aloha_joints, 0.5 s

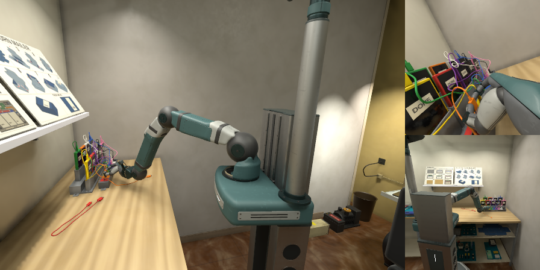R joints 31 69 84 -54 72, 725 -359 64, 95 10 -31, 15 -98 14, 4, tips 18 33 107, 18 60 108, 6 45 63. Torso joints 650. Base. Camera 251 696 501, -6 -98 -20, -100 6 3
[0.544, 1.206, 1.469, -0.938, 1.265, 0.05, 0.018, 0.033, 0.107, 0.018, 0.060, 0.108, 0.006, 0.045, 0.063, 0.650, 0.000, 0.000, 0.000]

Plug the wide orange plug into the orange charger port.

[0.542, 1.221, 1.464, -0.961, 1.339, 0.00, 0.019, 0.045, 0.101, 0.020, 0.049, 0.102, 0.006, 0.045, 0.063, 0.650, 0.000, 0.000, 0.000]
